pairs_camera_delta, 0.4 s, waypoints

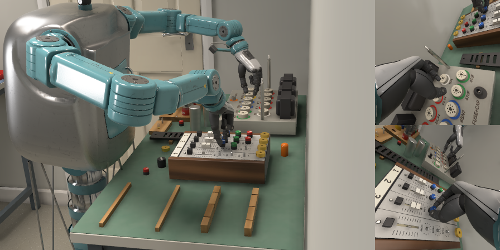R 99 39 1404, 6 93 36, 57 -33 75, 4, tips 16 34 124, 16 60 125, 6 45 63. L 216 -117 1703, 6 93 35, -67 -23 71, 12, tips 15 -28 124, 15 -66 125, 7 -44 74. Base. Camera 643, -6 -93 -36

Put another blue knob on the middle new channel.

R: position x=+0 y=+7 z=+3 grip=-3 thumb thumb_x=+1 thumb_y=+11 thumb_z=-4 index index_x=+1 index_y=-10 index_z=-4 middle middle_x=+0 middle_y=+0 middle_z=+0 | L: position x=+0 y=+0 z=+0 grip=+1 thumb thumb_x=+0 thumb_y=+0 thumb_z=+0 index index_x=+0 index_y=+0 index_z=+0 middle middle_x=+0 middle_y=+0 middle_z=+0 | base forward=+0 left=+0 turn_left=+0.0
